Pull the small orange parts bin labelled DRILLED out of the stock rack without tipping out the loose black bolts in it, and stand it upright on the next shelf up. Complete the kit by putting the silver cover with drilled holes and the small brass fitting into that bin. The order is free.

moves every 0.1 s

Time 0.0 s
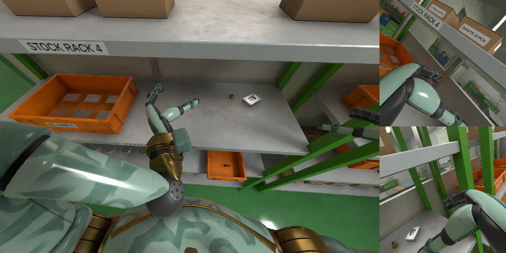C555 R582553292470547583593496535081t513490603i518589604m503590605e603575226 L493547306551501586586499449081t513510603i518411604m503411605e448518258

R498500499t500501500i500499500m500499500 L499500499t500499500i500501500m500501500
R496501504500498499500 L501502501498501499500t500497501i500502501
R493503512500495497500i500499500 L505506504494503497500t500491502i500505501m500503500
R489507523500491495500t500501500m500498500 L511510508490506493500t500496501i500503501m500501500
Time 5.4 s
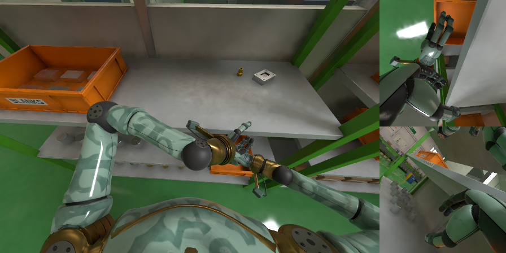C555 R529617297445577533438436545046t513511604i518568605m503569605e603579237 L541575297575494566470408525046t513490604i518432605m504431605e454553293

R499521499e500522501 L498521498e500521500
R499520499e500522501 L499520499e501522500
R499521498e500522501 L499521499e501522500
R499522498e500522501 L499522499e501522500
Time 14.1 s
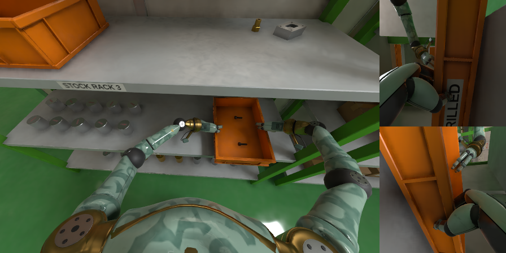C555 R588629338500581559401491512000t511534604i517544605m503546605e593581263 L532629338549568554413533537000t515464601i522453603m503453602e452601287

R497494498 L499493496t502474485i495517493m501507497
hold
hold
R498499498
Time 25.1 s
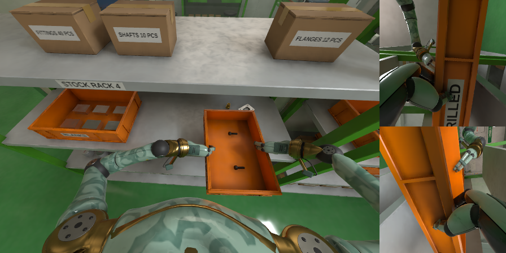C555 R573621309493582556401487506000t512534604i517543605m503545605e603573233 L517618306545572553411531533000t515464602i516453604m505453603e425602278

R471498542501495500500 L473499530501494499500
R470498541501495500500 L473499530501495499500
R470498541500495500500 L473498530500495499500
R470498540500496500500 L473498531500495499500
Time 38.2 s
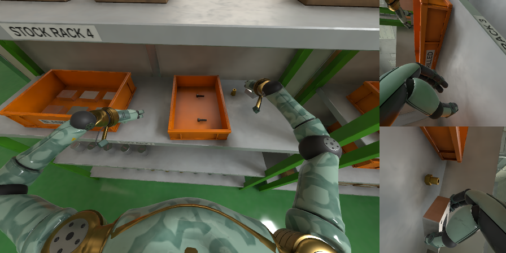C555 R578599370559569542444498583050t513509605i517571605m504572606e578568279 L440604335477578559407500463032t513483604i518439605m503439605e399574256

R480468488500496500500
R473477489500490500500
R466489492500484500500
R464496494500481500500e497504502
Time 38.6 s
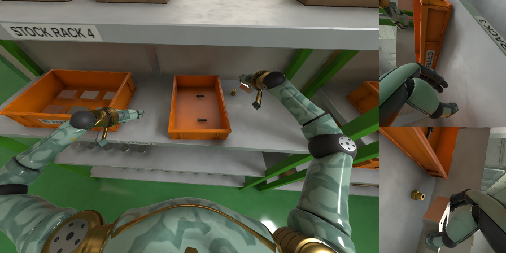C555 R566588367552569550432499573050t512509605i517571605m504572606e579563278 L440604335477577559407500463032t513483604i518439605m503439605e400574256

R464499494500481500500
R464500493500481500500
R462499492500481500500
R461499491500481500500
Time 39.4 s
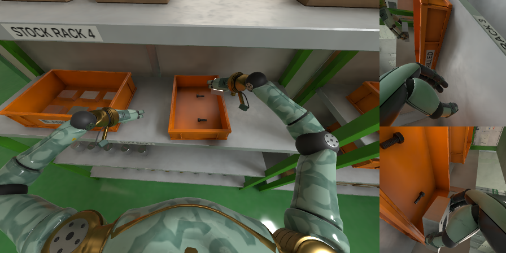C555 R532588363519569569404499528050t512509605i517571605m504572606e574566282 L440604335477578559407500463032t513483604i518439605m503439605e400574256

R458499487500481500500
R457499486500481500500
R457501485500482500500
R463509487500485501500
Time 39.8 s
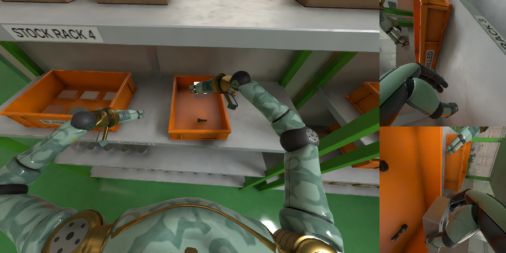C555 R510589358497570572400500496050t512509605i517571605m504572606e566567285 L440605335477578559407500463032t513483604i518439605m503439605e400574256

R473518489500489501500
R486526493500494500500
R497530496e495520501
R502527497
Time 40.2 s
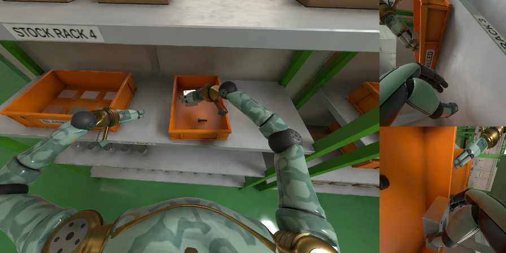C555 R502599356489570571401499485050t512509605i517571605m504572606e563573287 L441604335477578559407500463032t513483604i518439605m503439605e400574257

R502521497
R501519497
R501519497
R501517497
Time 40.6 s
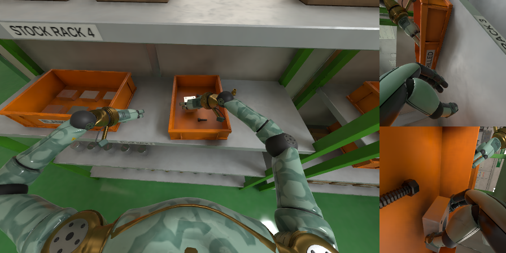C555 R502608356489569571401499485050t512509605i517571605m504572606e563578286 L441604335477577559407500463032t513483604i518439605m503439605e400574256

R501514497t501526495i500481498m500490498
R501507497t500509500i500494500m500497500
R501503497t500499500i500501500m500501500
R501503498500499500500t501498500i500502500m500502500
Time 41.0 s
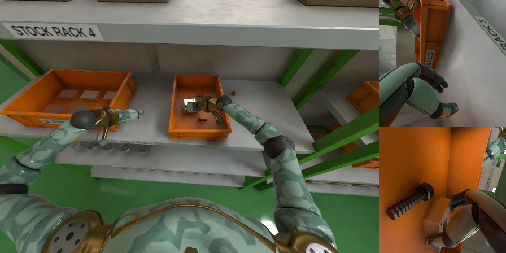C555 R502612356489569571401499486053t511507605i517572605m503572606e563580287 L441604336477577559407500463032t513483604i518439605m503439605e400574257

Rt501498500i500504500m500504500
Rt501497500i501505500m500505500
Rt501490499i501511500m500508500
Rt500493500i502512500m500504500
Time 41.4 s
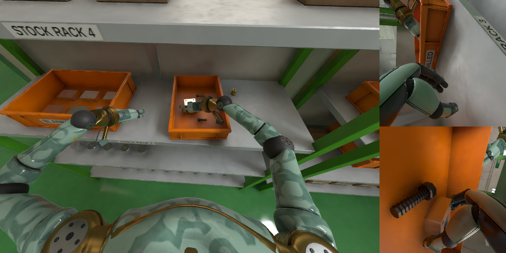C555 R502612356488569571401498485062t513503605i516577606m503578606e562580287 L441604336477577559407500463032t513483604i518439605m503439605e400575257

Rt500496500i503511499m500501500
hold
Rt500501500
Ri502500500
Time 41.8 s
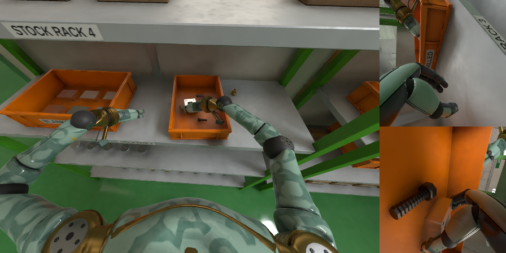C555 R502612356488569571401498485072t512499605i517587605m503579606e563580286 L441604336477578559407500463032t513483604i518439605m503439605e400574257

Ri502499500
Ri502498499
hold
hold
Ri502497499 L501500499
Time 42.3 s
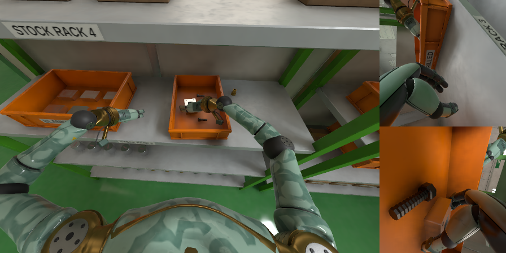C555 R502612356488569571401498485071t512499605i518587603m503579606e563580287 L441604336477577559407500463032t513483604i518439605m503439605e400574257

hold
Ri502496501
Ri502496502
Ri501495502
R502499498t500498500i501497502m500501499
R501491498i501497502m500501500
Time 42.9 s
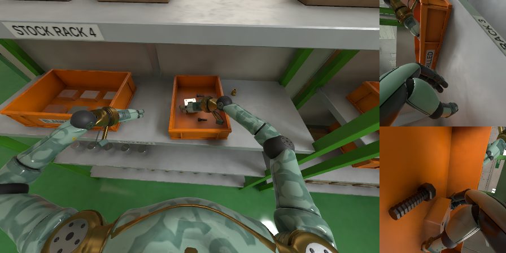C555 R502612356488569571401498485070t512499604i518584604m503579605e563580287 L441604336477577559407500463032t513483604i518439605m503439605e400575257

R501481497t500496500i501498502m500504500
R500470496i500501500e497488502
R501462496500501500500t500499500i499499500m500501500
R506459498499503502500
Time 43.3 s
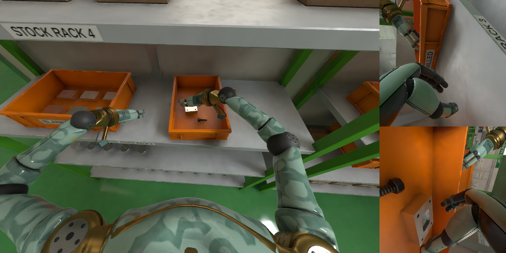C555 R502602355488569571401499485075t512495604i519583606m503583606e563574287 L440604335477578559407500463032t513483604i518439605m503439605e400574256

R514462501497506504500t500504500i499497500m500496500
R532478508496516506500t500505500i499497500m500495500
R550495515497526507500t500508500i500493500m500492500e521498492
R557503519501529507500t500511500i500490500m500489500e523504490
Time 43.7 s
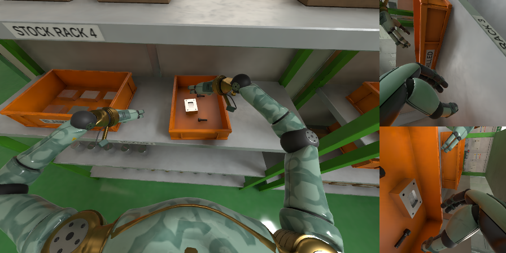C555 R516590360499572569401491509065t512501605i518578606m503577605e570568285 L441604335477578559407500463032t513483604i518439605m503439605e400574257

R556505521505530506500t500511500i500490500m500489500e518504492
R555507522507529505500t500504500i500492500m500495500e513506494
R553509522507528505500t500503500i500498500m500497500
R546511519506524501500t501500500
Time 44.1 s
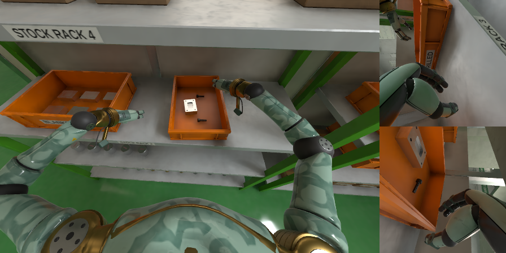C555 R540594370524568570415480549046t513509605i518568606m503568606e576572281 L440605335477577559407500463032t513483604i518439605m503439605e399575257

R538512516504520498500t501509499i500496499m500496499
R528510512502516496500t500502500i500498500m500499500
R518508507501511496500t500508499i500494499m500497499
R509504501t499498500i500501500m500501500
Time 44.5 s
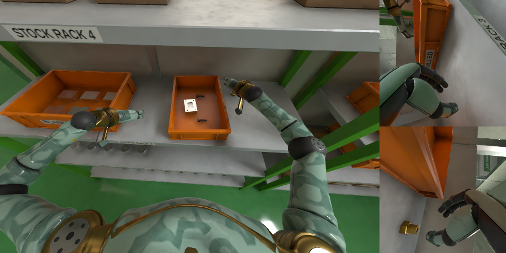C555 R554598376543564564428481567039t513514604i518565605m503566605e574573282 L440605335477578559407500463032t513483604i518439605m503439605e400574256

R503501498500501499500i500501500
hold
Rt500498500
hold
hold
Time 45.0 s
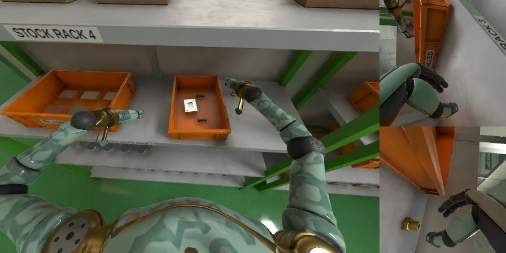C555 R554598376544563564429481568042t512512604i518566605m503566605e574573282 L440605335477578559407500463032t513483604i518439605m503439605e400574256

hold
R501501498
hold
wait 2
R503506501
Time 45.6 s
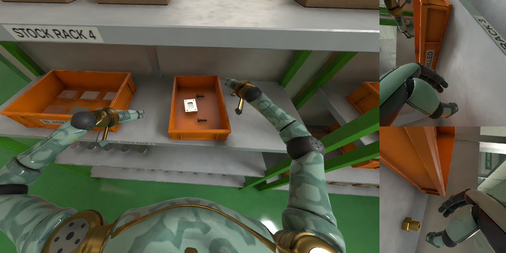C555 R554598376544563564429481568042t512512604i518566605m503566605e574574282 L440605335477578559407500463032t513483604i518439605m503439605e400575256

R505513505
R507516507
R507517507
R506515505
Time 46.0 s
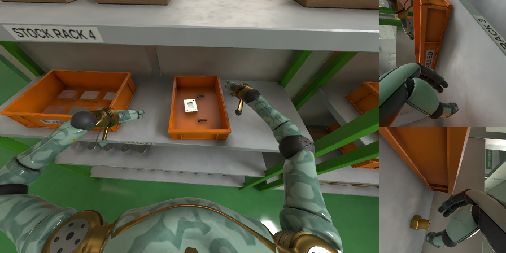C555 R557605380544564563429481568042t512512604i518566605m503566605e570576284 L440605335477578559407500463032t513483604i518439605m503439605e400574256

R505513503t500505500i500496500m500496500
R505511502i500495500m500495500
R504509501t500505500i500495500
R502505499t500504500i500494500m500495500
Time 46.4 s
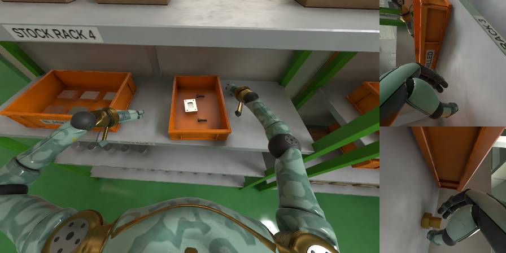C555 R559610383544564564429481568033t513516604i518562605m503562605e564578286 L440605335477578559407500463032t513483604i518439605m503439605e400574256

Rt500504500i500494500m500495500
Rt500504500i500494500
Rt500504500i500494500m500495500
Rt500504500i500494500m500495500
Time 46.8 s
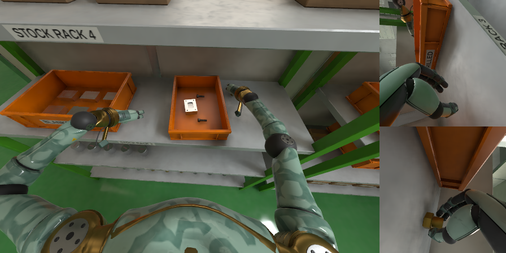C555 R559610384544564564429481568023t513521604i518555606m503557605e563578286 L440605335477578559407500463032t513483604i518439605m503439605e400574256

Rt500504500i500494500m500495500
Rt500504500i500494500m500495500
Rt500504500i500497500m500495500
Ri500500499m500495500
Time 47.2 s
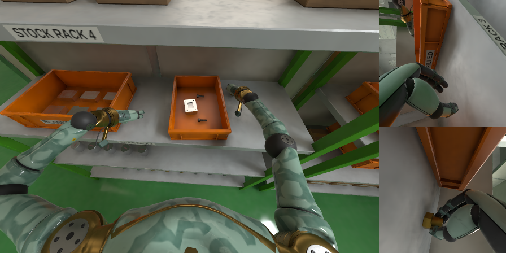C555 R559610384544564564429481568014t512524605i518550606m503550605e563578286 L440605335477578559407500463032t513483604i518439605m503439605e400574256

Rt501500500i500500499m500495500
Rm500495500
Rt501506499i500495499m500499499
Rt501512497i499492498m500499498
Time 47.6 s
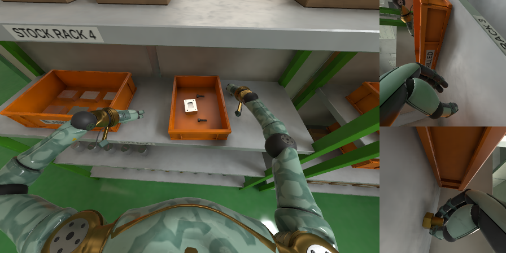C555 R559610384544564564429481568012t512524605i518550605m503547606e563578286 L440605335477578559407500463032t513483604i518439605m503439605e400575256

R500499494t501512497
R498493492i499492498m501498499
R495486489
R494480486i500491497e515495496
